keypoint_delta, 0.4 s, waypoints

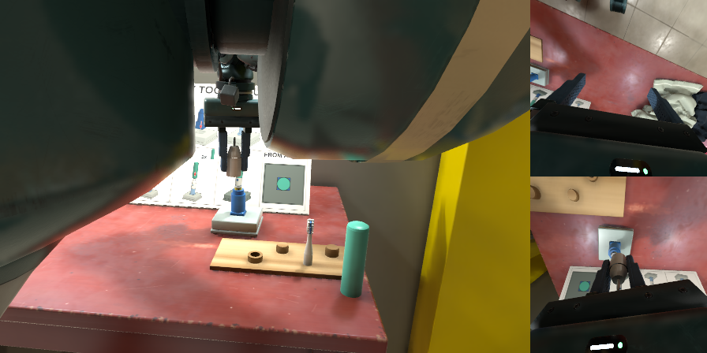R -53 172 669, -1 100 -1, -98 -1 -20, 27. L -394 7 474, 0 100 0, -100 0 -6, 110. Base. Camera 301, 1 28 96, 100 -3 0

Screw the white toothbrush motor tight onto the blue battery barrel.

R509506502475500497529500503 L500500500 B500500500
